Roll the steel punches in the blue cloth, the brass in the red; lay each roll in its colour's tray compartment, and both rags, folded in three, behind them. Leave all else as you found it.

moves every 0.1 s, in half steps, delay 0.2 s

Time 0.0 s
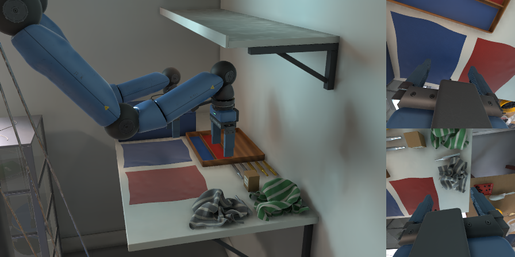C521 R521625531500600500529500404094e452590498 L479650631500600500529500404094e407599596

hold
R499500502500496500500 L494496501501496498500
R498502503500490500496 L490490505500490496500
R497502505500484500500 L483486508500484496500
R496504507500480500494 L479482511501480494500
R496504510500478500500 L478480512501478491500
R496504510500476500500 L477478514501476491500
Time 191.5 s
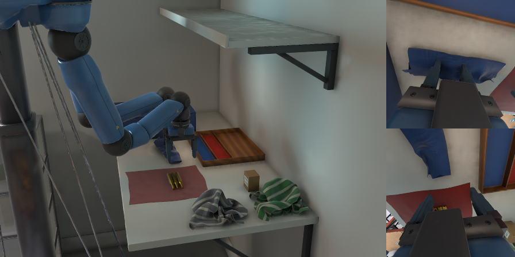C521 R488669611500600500598500522090e437626551 L475675653501600501522500402048e398631633

L529502506
L529502506
L529502506
L526502507
L525502506
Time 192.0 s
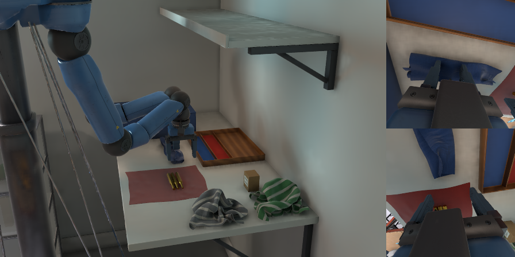C521 R488669611500600500598500522090e437626551 L483675654501600501522500402048e405630635

L521502504
L517502503
R500500500 L512502503
L508500503
hold
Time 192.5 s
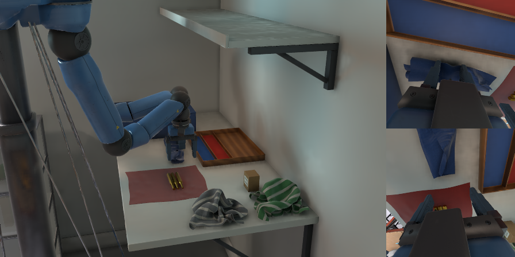C521 R488669611500600500598500522090e437626551 L487675655501600500522500402048e410628636

hold
hold
hold
hold
hold
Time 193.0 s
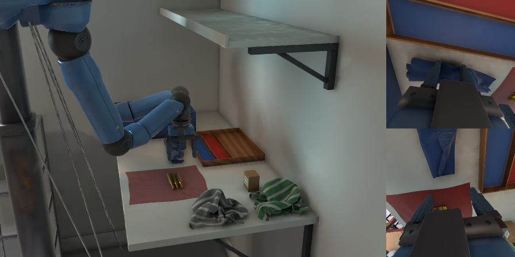C521 R488669611500600500598500522090e437626551 L487675656501600500522500402048e410628636

hold
R496500500 L501490498
R494500499 L499482497500500500504
R490500496 L497476498
R489500495 L490474496500500500506
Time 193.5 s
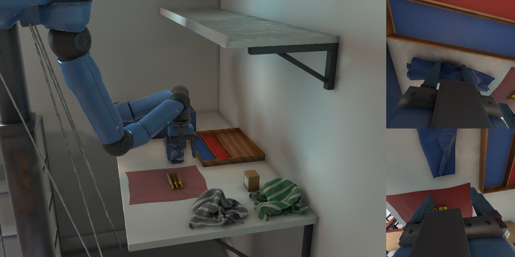C521 R487669610500600500598500522090e437626551 L487673655501600500522500402048e410628636

R488498497 L487476494
R488498497 L484484492
R486500496 L478492491
R485500498 L470498488499500502505
R485500498 L462502486
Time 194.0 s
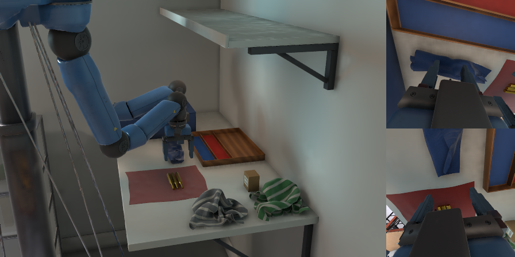C521 R484669609500600500598500522090e435627549 L482668653501600500522500402059e407629635

R486500496 L459504486500500500503
R486500496 L464506487
R486498496 L470506488
R486498496 L479510492
R488500497 L489516495
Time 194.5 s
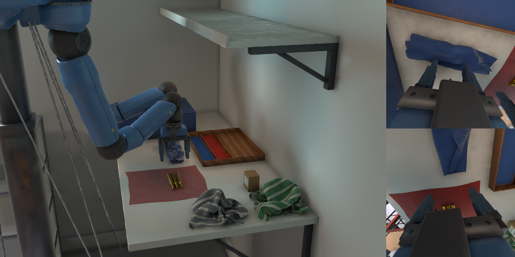C521 R480669609500600500598500522090e432628547 L473670650501600500522500402062e398631632

R490500496 L495520497
R492500497 L497522498
R492500497 L496518500
R494500499 L497514501
L498512499
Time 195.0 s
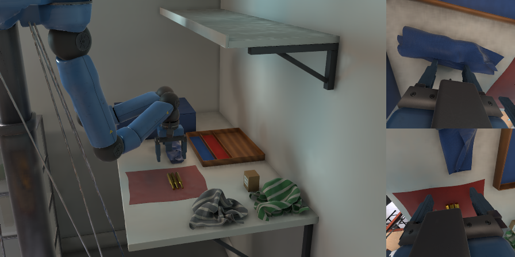C521 R478669608500600500598500522090e431629546 L472675649501600500522500402062e395631632

L498510499
R500500500
hold
hold
hold
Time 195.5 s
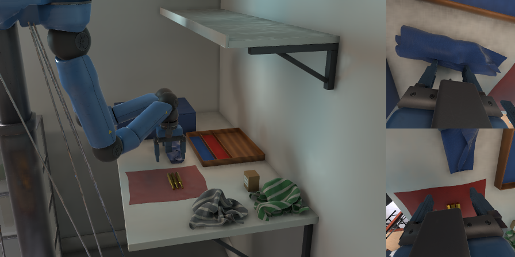C521 R477669608500600500598500522090e430629545 L472676649501600501522501402062e394631632

hold
L497494501497500501496
L499482502497500501493
L503474502
L503472502
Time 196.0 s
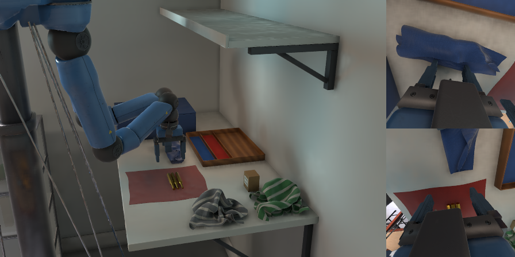C521 R477669608500600500598500522090e430629545 L471674650501600501522500402062e394631632

L505478503
L511484505500500500494
L520492510
L528500513500500500496
L532502513
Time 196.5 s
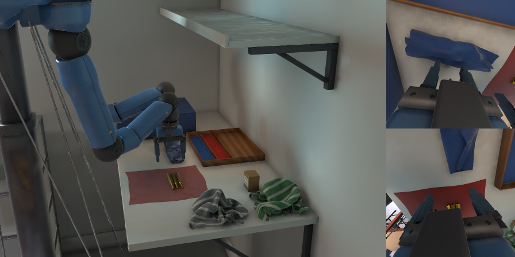C521 R477669608500600500598500522090e430629545 L474669651501600500522500402049e399631633

L530504512
L522508509
L513514506
L505518503
L503520502
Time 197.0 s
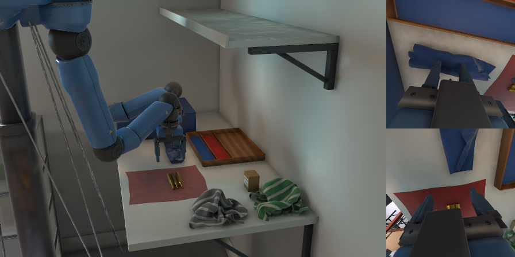C521 R477669608500600500598500522090e430629545 L481672654501600500522500402045e405630634

L502518501
L498514499
L494510499
L489504498
L483504497
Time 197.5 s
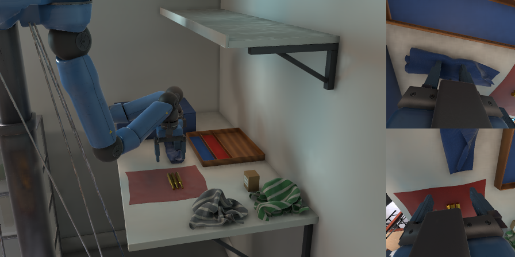C521 R477669608500600500598500522090e430629545 L481675654501600500522500402045e404630634

L482504496
L477504495499500502497
L474504493499500502496
L472504492499500502509
L471504494
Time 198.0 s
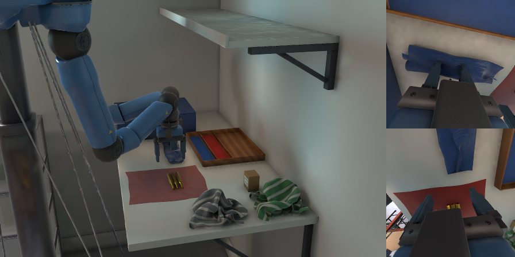C521 R477669608500600500598500522090e430629545 L475675653501600501522500402041e399631633

L471504494
L469504493
L471504494
L471504494
L474504493
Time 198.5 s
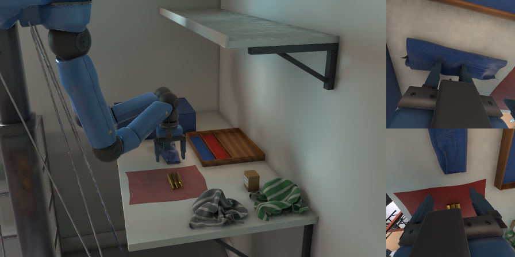C521 R477669608500600500598500522090e430629545 L468675651501600501522500402044e392632631

L477504495
L482504496
L484504495
hold
hold
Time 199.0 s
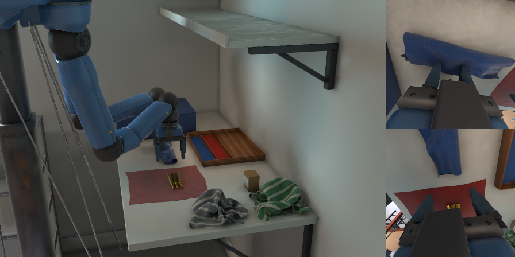C521 R477669608500600500598500522090e430629545 L463675650501600501522501402045e387632630

hold
L498494499499500502503
L498486499499500502505
L502480501
L506476501498500499508
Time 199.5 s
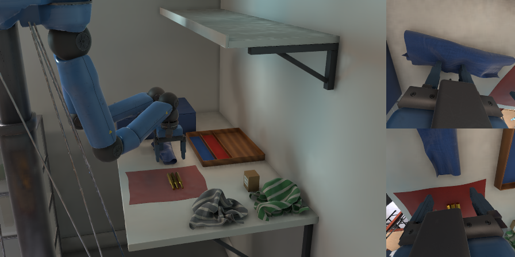C521 R477669608500600500598500522090e430629545 L463673650500600501522500402044e387632630

L511478502
L515484502
L518494504
L523500505500500500505
L523504505
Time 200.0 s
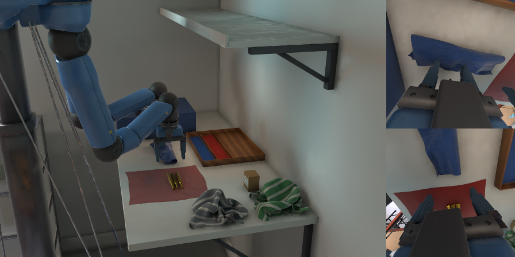C521 R477669608500600500598500522090e430629545 L466669651501600500522500402052e391632631

L521506504
L515508502
L506514501500500500505
L502516501
L502518501
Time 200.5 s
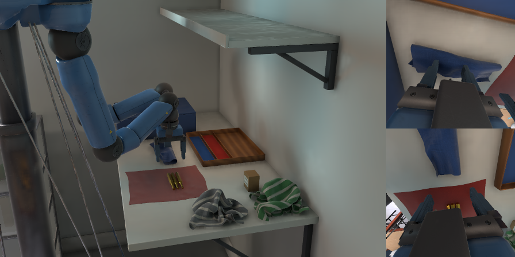C521 R477669608500600500598500522090e430629545 L471672652501600500522500402062e395631632

L500516500
L498514499500500500505
L494508499
L489504498
L483504497
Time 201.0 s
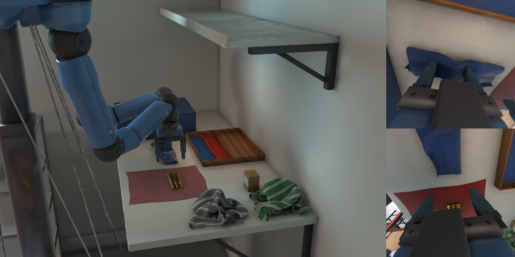C521 R477669608500600500598500522090e430629545 L471675652501600500522500402067e394631632

L480502494500500500505
L477502495
L475502494500500500503
L474502493
L473502495
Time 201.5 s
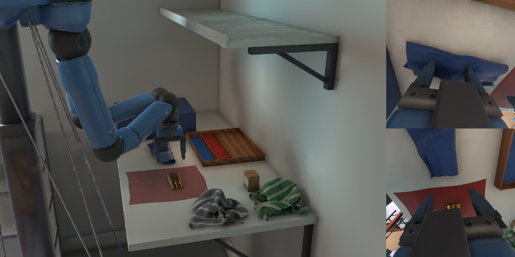C521 R477669608500600500598500522090e430629545 L465675650501600500522500402075e389632631

L474502496
L477502495500500500505
L482502496
L488500497
L492496497
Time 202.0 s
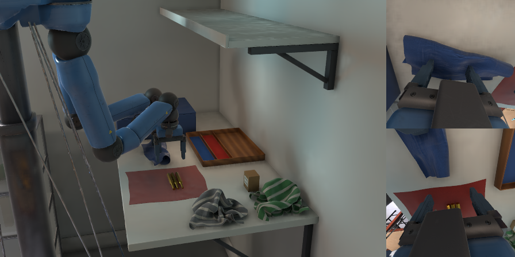C521 R477669608500600500598500522090e430629545 L459675649501600501521500402080e383632629

L496490500499500502505
L494488499
L489488498
L483490497
L482492496500500500505
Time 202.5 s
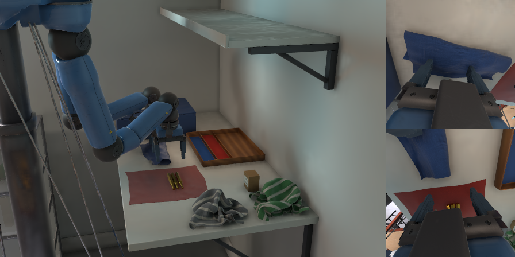C521 R477669608500600500598500522090e430629545 L457673649500600500521500402085e381632628

L482494496
L486494496
hold
L498500499
hold
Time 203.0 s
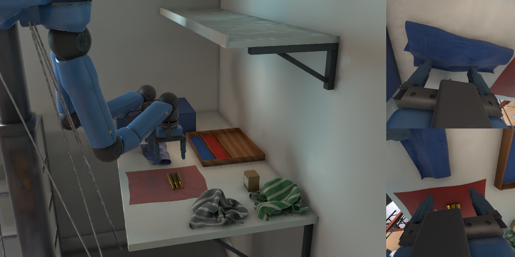C521 R477669608500600500598500522090e430629545 L453672648500600500521500402090e378632628

hold
L490506501499500502497
L482512503499500502494
L477514502500500504500
L478516501500500504500
L483518501500500504500
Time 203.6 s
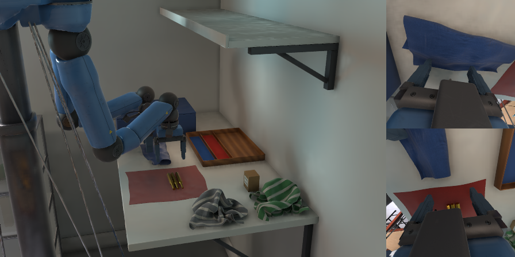C521 R477669608500600500598500522090e430629545 L450674648499600500521500402084e376631627

L487518501
L493514500499500502500
L494512499499500502500
L494512499
L494510499501500503500
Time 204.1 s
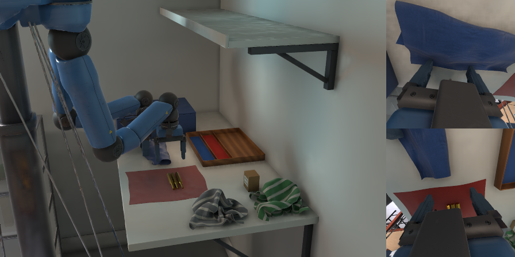C521 R477669608500600500598500522090e430629545 L447679648496600499521500402084e373631626

L492504497
L488504497
L480504497500500504500
L476504497
L474504496
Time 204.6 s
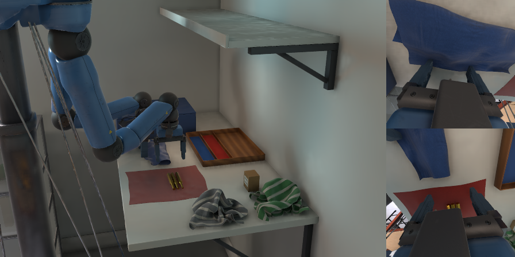C521 R477669608500600500598500522090e430629545 L444679648495600499522500402084e372631625

L473504495
L474506493
L477506495500500504500
L479506496
L483506497
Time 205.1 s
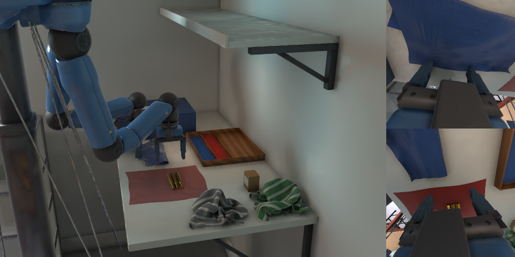C521 R477669608500600500598500522090e430629545 L438679646493600498522500402084e366630624

L489506498
hold
hold
R509498496500500500494 L496498500500496500496
R519498488500500500488 L498490499501492498491
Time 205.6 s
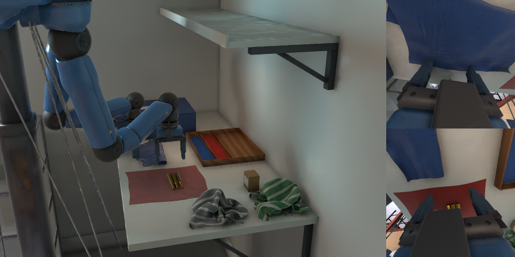C521 R477669608500600500598500522090e430629545 L437679646493600498522500402084e365629623

R524498484 L508478498502490497500
R528498482500500500482 L514468500503490495489
R532498480 L522462499501488494500
R535498477500500500491 L528462501501484494497
R538498477 L534468502501484494500
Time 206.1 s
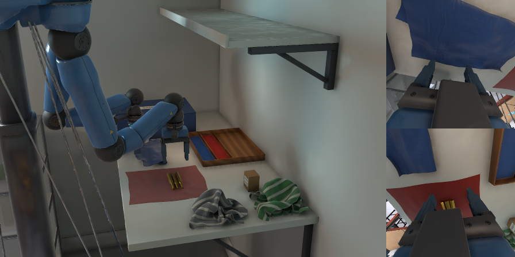C521 R485669603500600500598500522067e433628545 L440672646498600499532500405070e366630624

R539498475498500499494 L536476503500482496496
R540498473 L539486501499480497500
R540496473500500500494 L542496498500478500496
R540496473 L544500494500474500500
R540498473500500500495 L549498493500468500497
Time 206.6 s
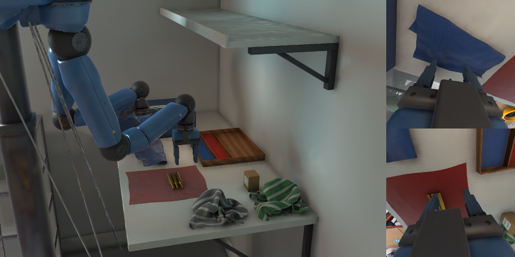C521 R495668597500600500598500522055e437628545 L449667646500600500548500412062e375631627

R539498475 L553498491500466500500
R537498478500500500495 L554500489501464498497
R533498481 L554500489501464498500
R529496480498500499495 L554498489498464499497
R525498483 L552498488498464499500
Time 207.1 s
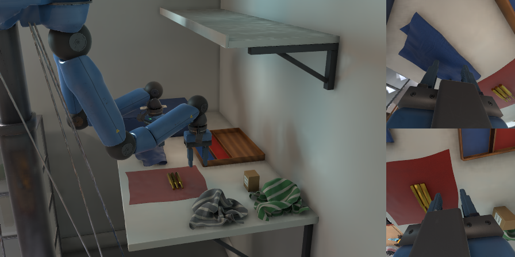C521 R506667590500600500598500522040e442626545 L465667643500600501576500435053e388632630

R524498484500500500495 L553498486500464500496
R520498487 L553500486500464500500
R516498489500500500496 L553500486498462499497
R513500491 L552498485499462497500
R509498494 L552498485501464498497
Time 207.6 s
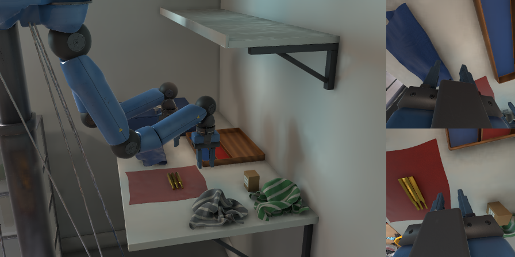C521 R512667586500600500598501522031e445625545 L480667640500600500594500465046e402630631

R505498496 L552498485500464500500
L552498485500464500496
L549500486498464499500
L548500488498464499496
L543498487500468500500
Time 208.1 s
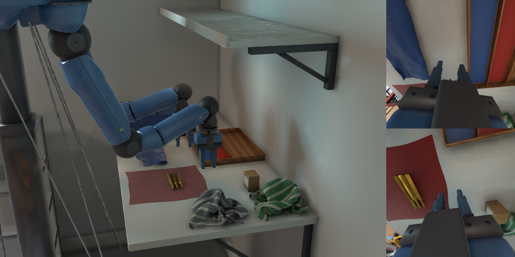C521 R513667585500600500598500522031e446625545 L494667636500600500600500499035e415627631

L539498487500474500497
L531498491501478498500
L525498494501482498500
L512500496
L503498499498498499500
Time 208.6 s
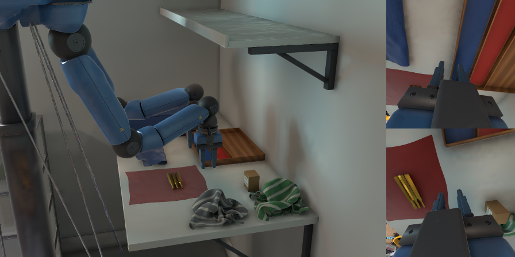C521 R513667585500600500598500522031e446625545 L503667633500600501598499521032e424623631

hold
L500500500
hold
B500499500
B499492500
B497480500
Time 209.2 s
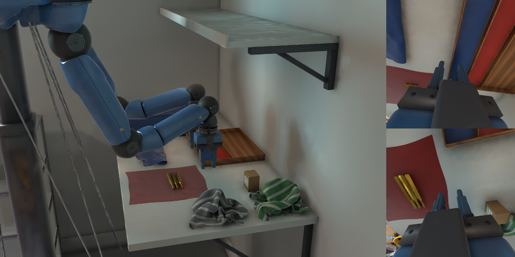C521 R513667585500600500598500522031e446625544 L504667633501600500598499521032e424623631

B495469500
B494465500
B495471500
B497484500
B495494500
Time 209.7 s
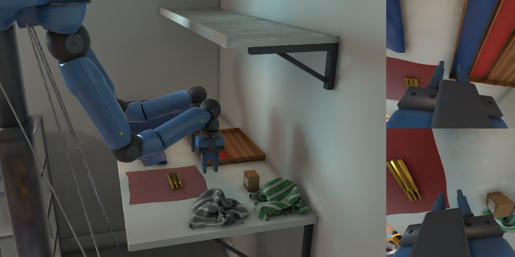C521 R515667569500600500598500522031e448625530 L506667617501600500598499521032e426623616

B488493500
B480488500
B478485500
B484488500
hold
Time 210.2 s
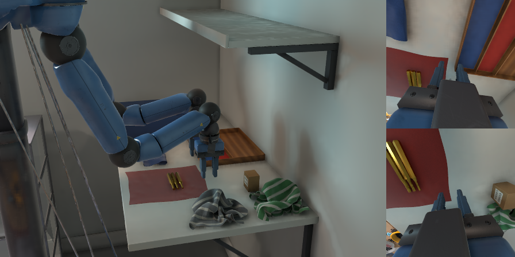C521 R509667564500600499598501522031e443625523 L500667612501600499598499521032e421623609

hold
hold
hold
hold
hold
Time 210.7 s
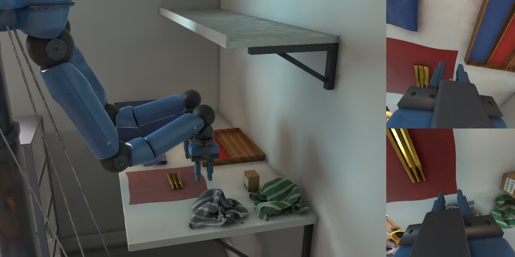C521 R509668563499600499598501522031e442625521 L500668610500600499598500521032e420623607

L495494492
hold
hold
hold
R500510500 L501510503
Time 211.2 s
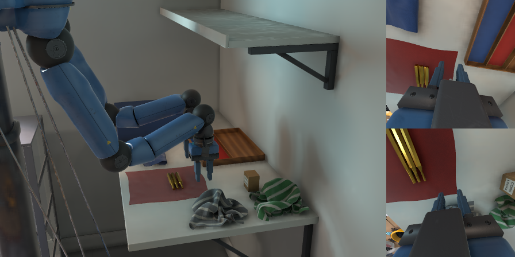C521 R508667561500600500598500522031e442625520 L499667609501600500598499521032e420623606

R500520496 L498520499499500502500
R503526492501500503500 L499526497
R504530493 L503530499501500503500
R504530498 L503530502500500504500
R503526499 L501528503
